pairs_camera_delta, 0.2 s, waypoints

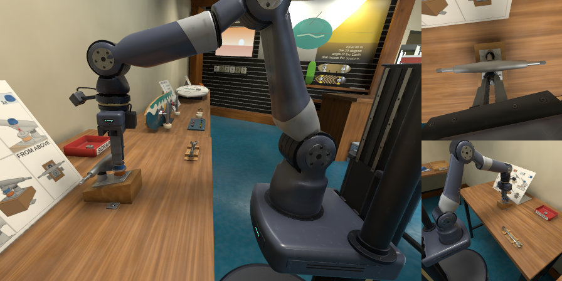R -227 41 500, -7 94 33, -21 -33 92, 13. Base. Camera 323, 7 -94 -33

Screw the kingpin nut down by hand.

position x=+0 y=+1 z=+0 rotation rx=-2.0 ry=+27.7 rz=+9.6 grip=-13 | base forward=+0 left=+0 turn_left=+0.0
